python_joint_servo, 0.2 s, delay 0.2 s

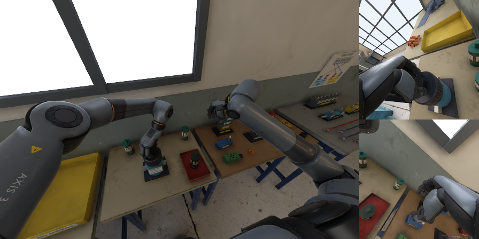R joints 7 64 3 133 52 -86 38, 510 -325 306, -1 -1 -100, 100 0 -1, 51, tips 17 13 123, 27 81 124, 6 81 124, -16 81 121. L joints 101 13 -116 51 -58 101 -11, 520 7 182, -3 -1 -100, 55 -84 -1, 30, tips 18 -23 123, 25 -68 125, 6 -71 124, -14 -63 121. Torso joints 744. Base. Camera 132 -26 688, 73 -22 -65, -29 -96 0
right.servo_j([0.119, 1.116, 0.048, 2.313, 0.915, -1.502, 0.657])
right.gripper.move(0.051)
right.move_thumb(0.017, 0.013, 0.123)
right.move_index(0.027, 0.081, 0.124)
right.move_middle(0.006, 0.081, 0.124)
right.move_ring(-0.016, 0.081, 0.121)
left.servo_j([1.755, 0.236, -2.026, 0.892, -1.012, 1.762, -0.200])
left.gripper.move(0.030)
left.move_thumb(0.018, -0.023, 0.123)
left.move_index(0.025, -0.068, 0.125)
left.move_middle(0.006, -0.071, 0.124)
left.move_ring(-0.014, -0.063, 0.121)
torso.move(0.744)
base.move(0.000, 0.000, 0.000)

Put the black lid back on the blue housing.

right.servo_j([0.122, 1.117, 0.048, 2.315, 0.916, -1.504, 0.659])
right.move_middle(0.006, 0.082, 0.124)
left.servo_j([1.939, 0.316, -2.043, 1.323, -1.395, 1.472, -0.704])
left.gripper.move(0.015)
left.move_thumb(0.023, -0.063, 0.106)
left.move_index(0.023, -0.045, 0.117)
left.move_middle(0.006, -0.052, 0.116)
